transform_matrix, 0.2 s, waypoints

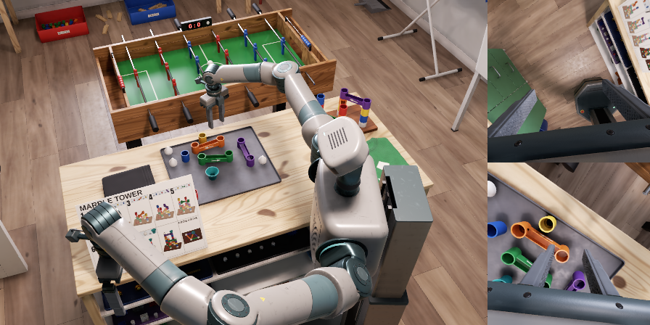R 490 -782 119, 0 1 -100, -70 -72 -1, 54. L 629 271 501, 0 0 -100, 0 -100 0, 128. Base. Camera 295 916 1610, 3 -70 -72, -100 -3 -2
right matrix: 0.719 -0.695 -0.002 0.490 -0.695 -0.719 0.011 -0.782 -0.008 -0.006 -1.000 0.119; gripper: 0.054
left matrix: 1.000 0.001 -0.002 0.629 0.001 -1.000 0.001 0.271 -0.002 -0.001 -1.000 0.501; gripper: 0.128
base: 0.000 0.000 0.000

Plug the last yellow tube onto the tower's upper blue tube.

right matrix: 0.716 -0.698 0.004 0.549 -0.698 -0.716 0.005 -0.768 -0.001 -0.006 -1.000 0.096
left matrix: 1.000 0.001 -0.002 0.629 0.001 -1.000 0.000 0.271 -0.002 0.000 -1.000 0.500
